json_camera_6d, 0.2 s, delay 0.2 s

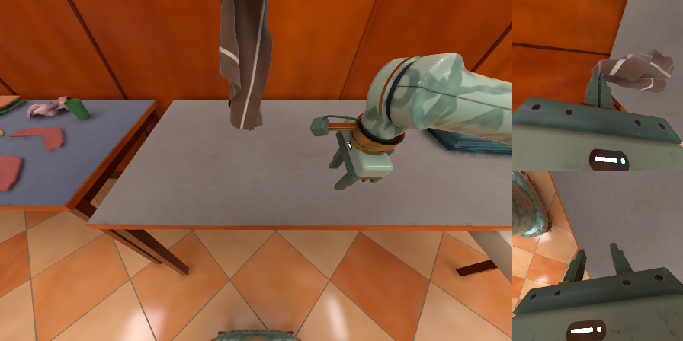R 186 10 389, -1 50 87, 0 -87 50, 45. L -36 -339 228, 0 -28 96, 1 96 28, 2. Base. Head 0 48. Camera 1219, 0 -67 -74
{"right": {"position": [0.186, 0.010, 0.389], "rotation": [-1.000, -0.005, -0.007, 0.001, -0.867, 0.498], "gripper": 0.045}, "left": {"position": [-0.036, -0.339, 0.228], "rotation": [1.000, -0.006, 0.001, 0.006, 0.959, 0.284], "gripper": 0.002}, "base": [0.000, 0.000, 0.000], "head": [-0.001, 0.835]}

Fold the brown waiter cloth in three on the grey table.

{"right": {"position": [0.186, 0.010, 0.389], "rotation": [-1.000, -0.004, -0.007, 0.000, -0.867, 0.498], "gripper": 0.045}, "left": {"position": [-0.036, -0.339, 0.228], "rotation": [1.000, -0.005, 0.001, 0.004, 0.959, 0.285], "gripper": 0.000}, "base": [0.000, 0.000, 0.000], "head": [-0.001, 0.835]}
